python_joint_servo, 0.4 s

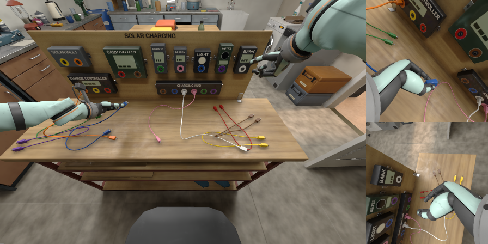R joints 91 83 -58 113 112 -92 -155, 548 -239 308, 71 56 -42, -1 -60 -80, 12, tips 13 22 104, 13 57 105, 6 36 62. L joints 93 90 -108 114 -142 15 -11, 553 275 130, 46 -83 -30, -57 -54 62, 0, tips 12 -31 104, 13 -49 105, 6 -38 52. Torso joints 241. Base. Head 0 42. Camera 141 0 502, 64 0 -76, 0 -100 0
right.servo_j([1.588, 1.446, -1.011, 1.969, 1.958, -1.601, -2.703])
right.gripper.move(0.012)
right.move_thumb(0.013, 0.022, 0.104)
right.move_index(0.013, 0.057, 0.105)
right.move_middle(0.006, 0.036, 0.062)
left.servo_j([1.627, 1.571, -1.877, 1.984, -2.476, 0.269, -0.185])
left.gripper.move(0.000)
left.move_thumb(0.012, -0.031, 0.104)
left.move_index(0.013, -0.049, 0.105)
left.move_middle(0.006, -0.038, 0.052)
torso.move(0.241)
base.move(0.000, 0.000, 0.000)
head.move(0.001, 0.741)

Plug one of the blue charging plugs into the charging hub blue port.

right.servo_j([1.516, 1.235, -1.068, 1.950, 1.720, -1.411, -2.549])
right.move_middle(0.005, 0.036, 0.062)
left.servo_j([1.553, 1.335, -1.658, 1.956, -2.396, 0.499, 0.160])
left.move_thumb(0.016, -0.056, 0.092)
left.move_index(0.019, -0.024, 0.092)
